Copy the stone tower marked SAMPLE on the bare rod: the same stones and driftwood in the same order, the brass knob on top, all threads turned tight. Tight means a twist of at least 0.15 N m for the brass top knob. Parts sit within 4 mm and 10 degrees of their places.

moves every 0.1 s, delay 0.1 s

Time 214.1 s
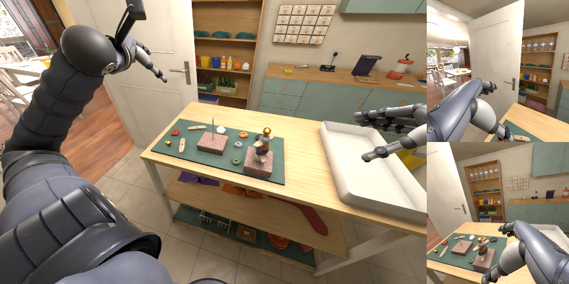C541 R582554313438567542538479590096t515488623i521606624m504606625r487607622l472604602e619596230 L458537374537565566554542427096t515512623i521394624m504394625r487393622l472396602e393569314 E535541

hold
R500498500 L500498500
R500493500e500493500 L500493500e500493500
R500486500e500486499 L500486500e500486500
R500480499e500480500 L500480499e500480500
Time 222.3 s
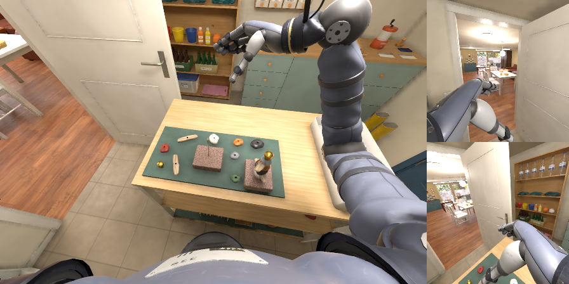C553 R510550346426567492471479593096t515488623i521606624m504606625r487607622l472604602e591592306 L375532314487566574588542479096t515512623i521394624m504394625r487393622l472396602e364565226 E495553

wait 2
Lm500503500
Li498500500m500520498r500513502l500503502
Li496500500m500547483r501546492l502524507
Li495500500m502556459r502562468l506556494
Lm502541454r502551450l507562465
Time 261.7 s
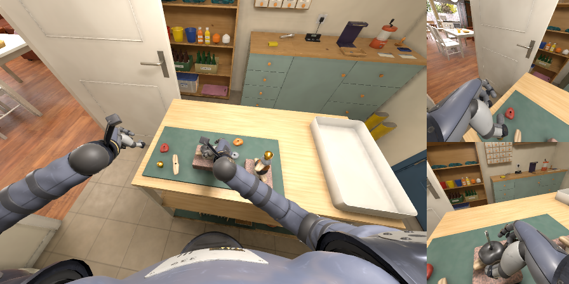C553 R500640343447575539560500580048t515504625i515589626m506544572r490540563l479539557e574632264 L432616337541577549577500436024t516480606i517426608m506457574r490460566l479461560e372589244 E495553

R545478518499474495500r500500502e568463519
R546490529499474495500e566455517
R544501536499474495500r500500501
R541508539499474495500
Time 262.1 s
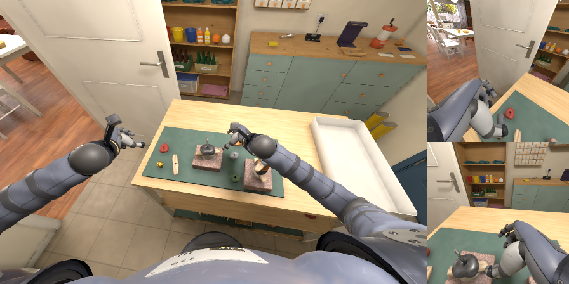C553 R519633351443581517526497597048t515504625i515589626m506544574r490540565l478539559e601618272 L432616337541577549577500436024t516480606i517426608m506457574r490460566l479461560e371589244 E495553

R538514538499475496500
R535519537499476496500
R531524534500478496500
R526528530500480496500
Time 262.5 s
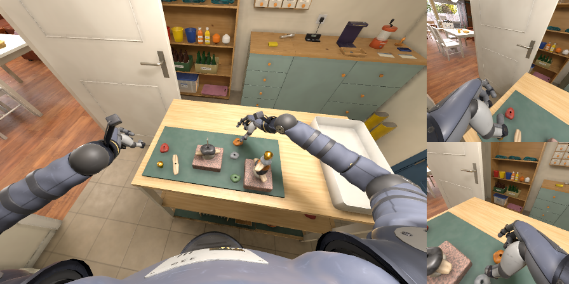C553 R535641366447585494488499599048t515504625i515589626m506544574r490540566l478539559e614600280 L432616337541577549577500436024t516480606i517426608m506457574r490460566l479461560e372589244 E495553

R519530524500483497500
R511528515500488498500e483505515
R505522508501494499500e488505509
R502511502501498499500
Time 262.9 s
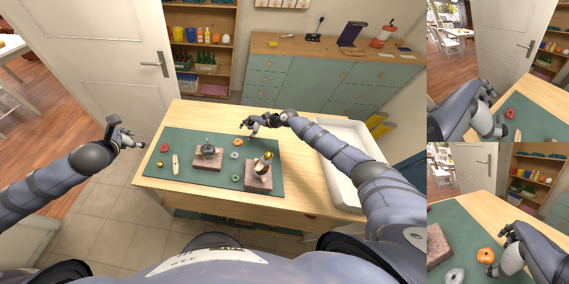C553 R542653374452586483466500594048t515504625i515589626m506544574r490540566l478539559e608599289 L432616337541577549577500436024t516480606i517426608m506457574r490460566l479461560e372589244 E495553

R500503500
hold
hold
hold
hold
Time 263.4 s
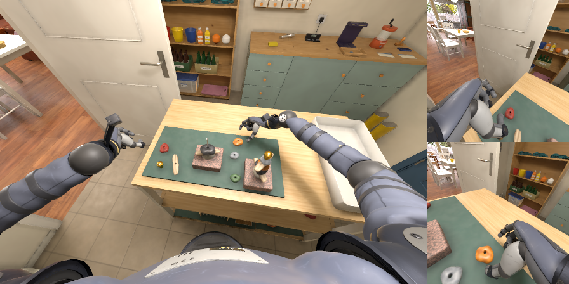C553 R542655375453587483465500594048t515504625i515589626m506544574r490540566l478539559e607599290 L432616337541577549577500436024t516480606i517426608m506457574r490460566l479461560e372589244 E495553

R498505498500501500500
R495510497500502500500
R491517496500503500500
R489521495500504500500t500503500i500497500
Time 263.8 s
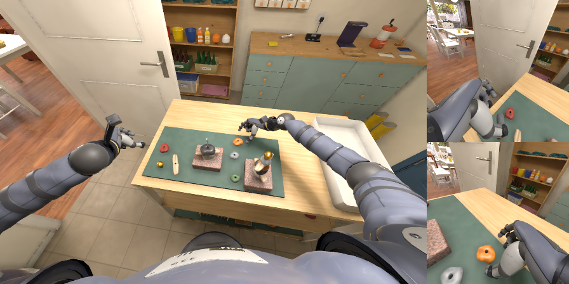C553 R541658374453587484467500594048t515504625i515589626m506544574r490540566l478539559e606600289 L432616337541577549577500436024t516480606i517426608m506457574r490460566l479461560e371589244 E495553

R490520495500504500500t500504500i500496500
R491516497
R494512498t500504500i500496500
R496508498t500503500i500496500
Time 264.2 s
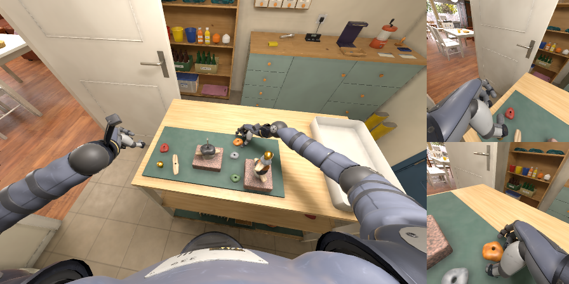C553 R536666373452587486471500596043t515507625i515585626m506544574r490540566l478539559e603604288 L432616337541577549577500436024t516480606i517426608m506457574r490460566l479461560e372589244 E495553

R497504499t500503500i500496500
R499502500t500503500i500495500
Rt500503500i500496500
Rt500503500i500495500
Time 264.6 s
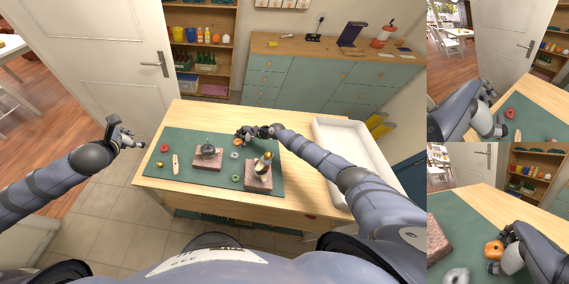C553 R536668372452587486471500596036t515511625i515580626m506544574r490540566l478539559e602605288 L432616337541577549577500436024t516480606i517426608m506457574r490460566l479461560e372589244 E495553

R500499500t500503500i500495500
Rt500504500i500494500
Rt500504500i500494500
Rt500504500i500499500
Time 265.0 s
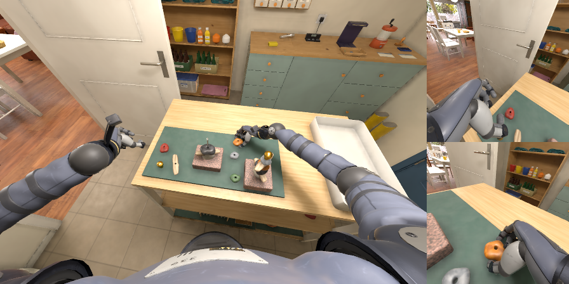C553 R535668372452587486471500596030t515515625i515575626m506543574r490540566l478539559e602605288 L432616337541577549577500436024t516480606i517426608m506457574r490460566l479461560e372589244 E495553

Rt500501500i500498500
Rt501506499i501492498m500500499r500500499
Rt501512498i502485497m500500497r500500497l501500497
Rt501516497i502482496
R500498500i502484497m500500497r500500497
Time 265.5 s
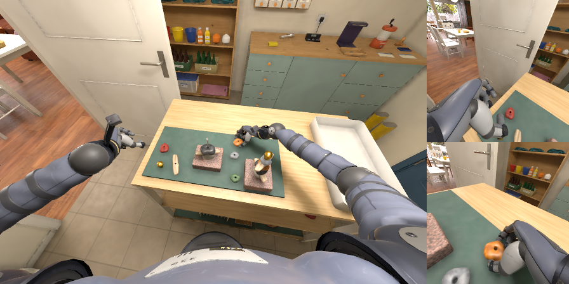C553 R535668372452587486471500596027t515516624i515572625m506544572r490540564l479539558e602605288 L432616337541577549577500436024t516480606i517426608m506457574r490460566l479461560e372589244 E495553

R498488499t501517497m500500497r500500497l501501498
R496476497500501500500m500500497l501501498
R489463491500507500500i501484496m500500497r500500497l500501498
R481455485499513500500m500500497r500500497l500500498
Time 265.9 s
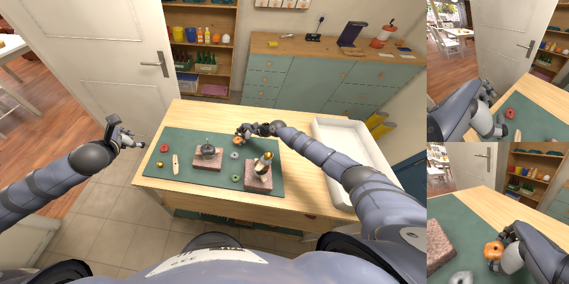C553 R534661371452587487473500596027t515517624i516572626m506544568r490540561l479540555e604603288 L432616337541577549577500436024t516480606i517426608m506457574r490460566l479461560e372589244 E495553

R475454481499515500500
R472456480500515500500m500500497r500501497l500501498
R471457480500515500500
R470459479500516501500
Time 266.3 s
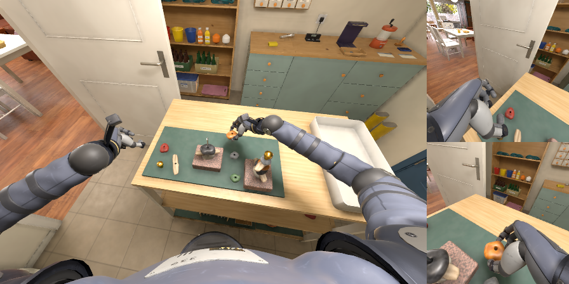C553 R523640364451587498495500600027t515516624i514572625m506544565r490541558l479541553e608602286 L432616337541577549577500436024t516480606i517426608m506457574r490460566l479461560e372589244 E495553

R468461478500516501500m500501498r500501499l500501499
R466463476499515500500
R463467475499515500500
R462473474499515500500r499501499e455510521
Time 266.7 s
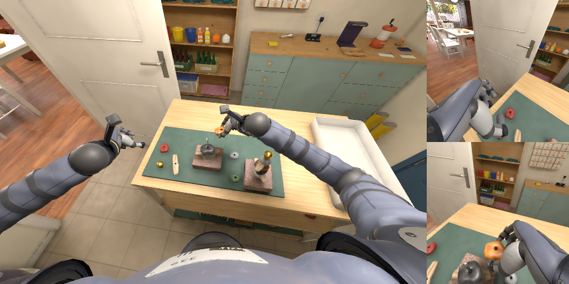C553 R509623354451586510520500598027t515516624i514572625m506545563r490542557l478542551e599607289 L432616337541577549577500436024t516480606i517426608m506457574r490460566l479461560e371589244 E495553

R468487478499510500500
R477500484500505499500
R488504492
R497502497499500500500
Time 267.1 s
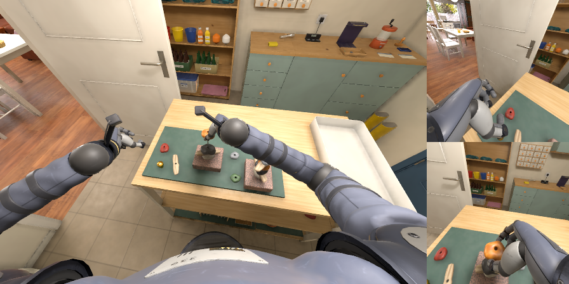C553 R497619346453587517533499594027t515516624i514572625m506545563r490542556l478542551e584611295 L432616337541577549577500436024t516480606i517426608m506457574r490460566l479461560e372589244 E495553

hold
hold
R499503501500497500500
R499506501500494500500
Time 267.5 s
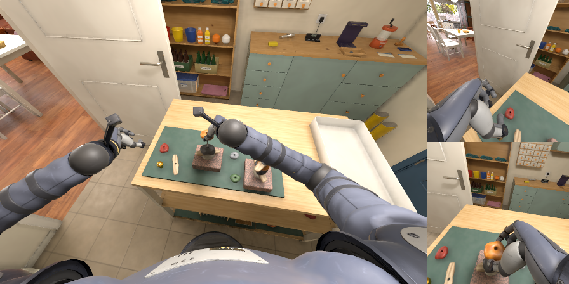C553 R497619346453587516532500595027t515516624i514572625m506545563r489542556l478542551e582612295 L432616337541577549577500436024t516480606i517426608m506457574r490460566l479461560e372589244 E495553

R500507500
R501507500
R500508500
R499509500
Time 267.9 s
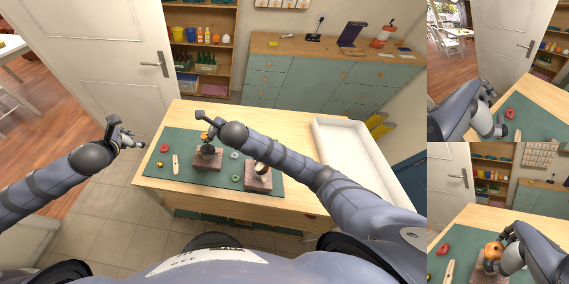C553 R496623346452587514528500596027t515516624i514572625m506545563r489542556l478542551e584612293 L432616337541577549577500436024t516480606i517426608m506457574r490460566l479461560e371589244 E495553

R500511499
R500515499
R501523500e505505492
R500529500e505506490
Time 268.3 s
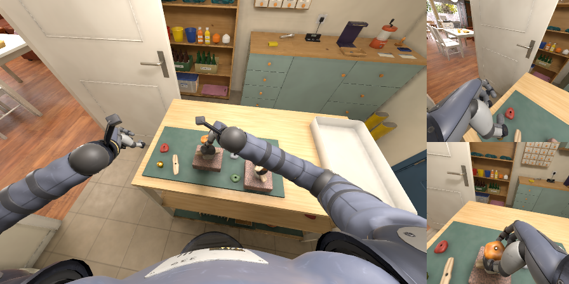C553 R496629346452587514528500596027t515516624i514572625m506545563r489542556l478542551e585614291 L432616337541577549577500436024t516480606i517426608m506457574r490460566l479461560e372589244 E495553

R500524500e503506491
R500515499e502504494
R500509499
R500506500t500512498i502488497
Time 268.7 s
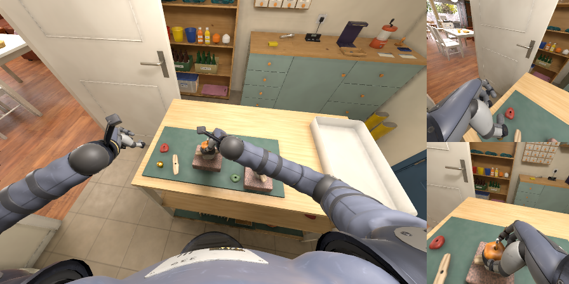C553 R496638346452587514528500596027t515516624i514572625m506545563r489542556l478542551e587616287 L432616337541577549577500436024t516480606i517426608m506457574r490460566l479461560e372589244 E495553

Rt500504500i501496500
R500499500t500499500i500501500
Rt500498500i499502500
Rt501497500i500503500
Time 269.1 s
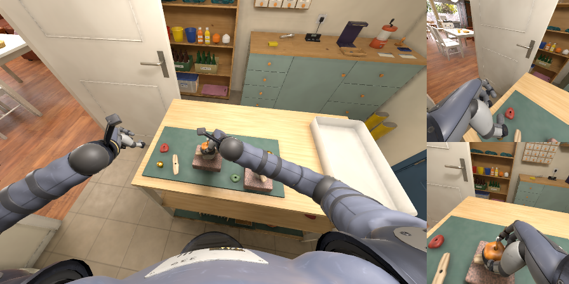C553 R496639346452587514528500596029t514515624i514574625m506545563r489542556l478542551e587617287 L432616337541577549577500436024t516480606i517426608m506457574r490460566l479461560e372589244 E495553

Rt500496500i500504500
Rt500493500i500510500m500499505r500500503l501498503
Rt500496500i500508500m500498507r500499504l500499503
Ri501506500m500498508r500498507l501498505
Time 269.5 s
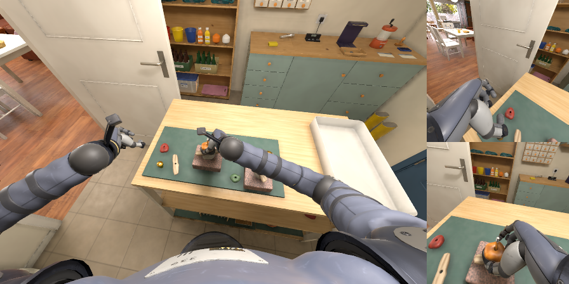C553 R496639346452587514528500596038t515510624i514581625m506544565r490542558l478541553e587616287 L432616337541577549577500436024t516480606i517426608m506457574r490460566l479461560e372589244 E495553

Rm500500506r500499503l500499503
Ri500502500
Rt500495501i500507501m500501502r501499500l500500502
Rt500487500i500514500r500499501
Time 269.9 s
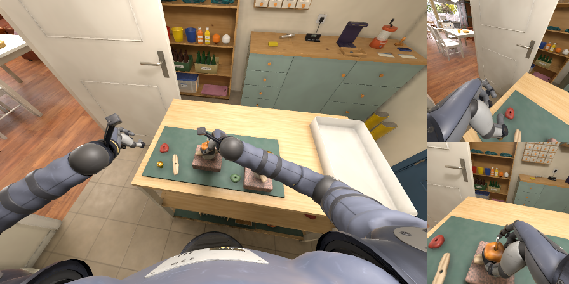C553 R496639346452587514528500596041t515509624i515585625m506543572r490541562l478539556e587616287 L432616337541577549577500436024t516480606i517426608m506457574r490460566l479461560e372589244 E495553

Rt500482499i500515499m500500502r500500502
Rt500484498i500514498r500500502l501500502
Rr500500502
Rr500500502
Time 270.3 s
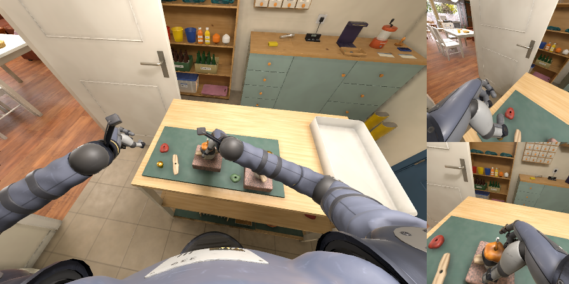C553 R496639346452587514528500596069t515490624i515603624m506543574r490540564l479539559e587616287 L432616337541577549577500436024t516480606i517426608m506457574r490460566l479461560e372589244 E495553

Ri501502500r500500502
hold
hold
Re504493506
Re509483515
